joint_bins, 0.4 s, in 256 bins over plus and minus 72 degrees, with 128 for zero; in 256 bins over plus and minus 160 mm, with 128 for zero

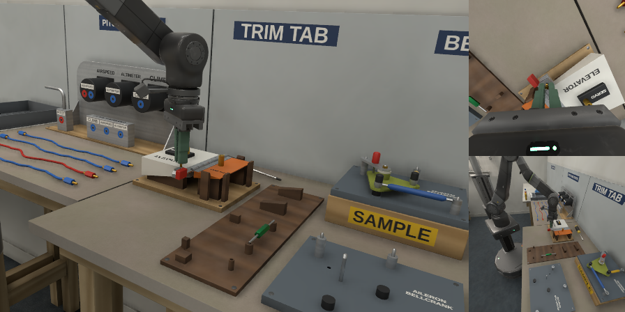R joints -43 39 86 0 55 -166, 468 294 100, 0 0 -100, -49 87 0, 8. Torso joints 476. Base. Camera 570 -485 345, 2 96 -29, 100 0 8

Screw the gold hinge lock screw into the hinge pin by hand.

128 129 129 128 126 128 0 128 128 128 128
